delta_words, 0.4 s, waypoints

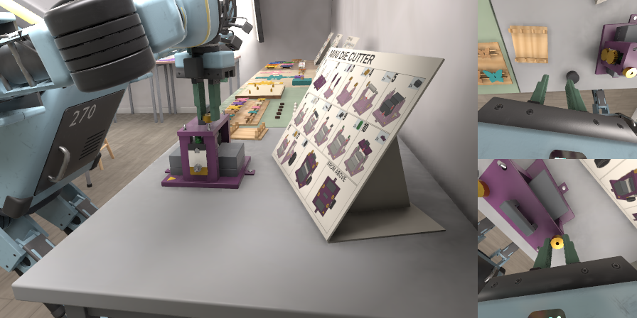R -69 155 731, 0 100 1, 85 0 -52, 22. L -58 123 1046, 0 100 0, -44 1 -90, 34. Base. Camera 311, -1 33 94, 100 4 0

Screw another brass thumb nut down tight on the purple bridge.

R left 1 down 13 ccw 1 close 10 L right 0
